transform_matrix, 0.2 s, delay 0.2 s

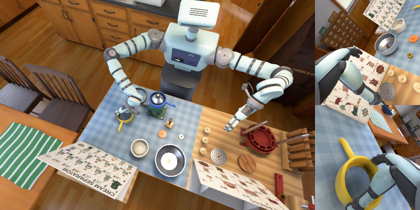R 552 -285 44, 0 0 -100, 50 -87 -1, 81, tips 14 -21 98, 17 97 99, 3 97 102. L 501 323 341, 0 0 -100, -91 41 0, 81, tips 13 30 90, 18 -108 91, 4 -109 93. Base. Camera 870 41 970, -45 -13 -88, -33 94 3
right matrix: 0.865 0.501 -0.004 0.552 0.501 -0.865 0.005 -0.285 -0.001 -0.006 -1.000 0.044; gripper: 0.081; thumb: 0.014 -0.021 0.098; index: 0.017 0.097 0.099; middle: 0.003 0.097 0.102
left matrix: -0.406 -0.914 -0.001 0.501 -0.914 0.406 0.002 0.323 -0.001 0.002 -1.000 0.341; gripper: 0.081; thumb: 0.013 0.030 0.090; index: 0.018 -0.108 0.091; middle: 0.004 -0.109 0.093
base: 0.000 0.000 0.000

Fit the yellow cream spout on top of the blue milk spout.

right matrix: 0.866 0.500 -0.005 0.551 0.500 -0.866 0.004 -0.285 -0.002 -0.006 -1.000 0.054; gripper: 0.080; thumb: 0.010 -0.007 0.103; index: 0.017 0.081 0.104; middle: 0.004 0.079 0.105
left matrix: -0.406 -0.914 0.000 0.500 -0.914 0.406 0.002 0.323 -0.001 0.001 -1.000 0.341; index: 0.018 -0.109 0.091
